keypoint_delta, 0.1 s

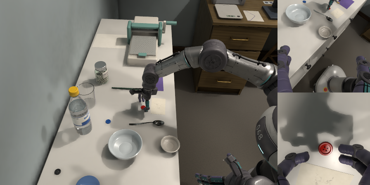R 23 711 619, -16 99 -3, -27 -1 96, 34, tips 0 -23 84, 8 22 85, -8 23 85. L 189 515 253, -33 63 70, 84 -13 52, 83, tips 0 50 96, 8 -49 97, -8 -49 97. Camera 726, 1 71 70, 100 -1 0

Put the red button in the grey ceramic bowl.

R486502498532502501526503509t500499500i500500500m500500500
